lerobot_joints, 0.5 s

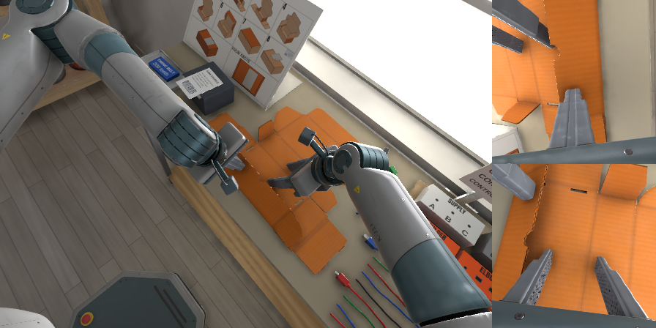R joints 107 19 -115 80 -53 54 -42, 689 14 19, 1 44 -90, 100 -1 0, 64. L joints 102 33 -96 122 70 -84 -1, 609 104 43, 47 -2 -88, -88 1 -47, 0. Torso joints 605. Base. Camera 389 -88 601, 37 29 -88, 74 -67 9
{"right_j1.pos": 107.0, "right_j2.pos": 18.6, "right_j3.pos": -114.8, "right_j4.pos": 79.6, "right_j5.pos": -52.6, "right_j6.pos": 54.1, "right_j7.pos": -42.2, "right_grip.pos": 50, "left_j1.pos": 101.7, "left_j2.pos": 33.1, "left_j3.pos": -95.8, "left_j4.pos": 121.7, "left_j5.pos": 70.2, "left_j6.pos": -83.6, "left_j7.pos": -0.6, "left_grip.pos": 0, "t1.pos": 604.9, "forward.pos": 0.0, "left.pos": 0.0, "turn_left.pos": 0.0}

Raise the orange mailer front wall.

{"right_j1.pos": 106.6, "right_j2.pos": 18.5, "right_j3.pos": -115.3, "right_j4.pos": 80.0, "right_j5.pos": -53.2, "right_j6.pos": 54.1, "right_j7.pos": -42.5, "right_grip.pos": 51, "left_j1.pos": 102.5, "left_j2.pos": 47.6, "left_j3.pos": -91.7, "left_j4.pos": 126.7, "left_j5.pos": 82.0, "left_j6.pos": -80.4, "left_j7.pos": -9.8, "left_grip.pos": 0, "t1.pos": 603.8, "forward.pos": 0.1, "left.pos": 0.1, "turn_left.pos": 0.0}
